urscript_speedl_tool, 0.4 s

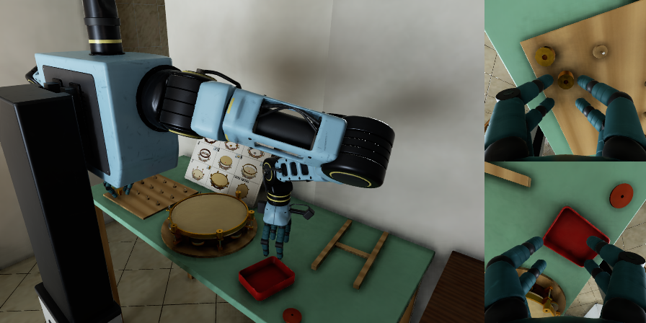R 91 538 717, 0 100 0, -33 0 -94, 56, tips 19 -36 131, 19 36 131, -19 35 131, -19 -36 131. L -503 618 1177, 1 100 0, 84 0 54, 30, tips 18 23 131, 19 -23 131, -19 -23 131, -19 23 131. Base. Camera 651, 0 38 92, 100 0 0

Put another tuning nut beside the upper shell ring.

speedl(in_tool([0.000, 0.000, 0.000, 0.00, 0.00, 0.00]), a=5) # right
rq_move(128) # right
set_thumb([0.000, 0.000, 0.000]) # right
set_index([0.000, 0.000, 0.000]) # right
set_middle([0.000, 0.000, 0.000]) # right
set_ring([0.000, 0.000, 0.000]) # right
speedl(in_tool([0.000, 0.000, 0.000, 0.00, 0.00, 0.00]), a=5) # left
rq_move(221) # left
set_thumb([0.002, -0.026, 0.000]) # left
set_index([0.000, 0.023, 0.000]) # left
set_middle([0.000, 0.021, 0.000]) # left
set_ring([0.000, -0.018, 0.001]) # left
set_base([0.000, 0.000, 0.000])
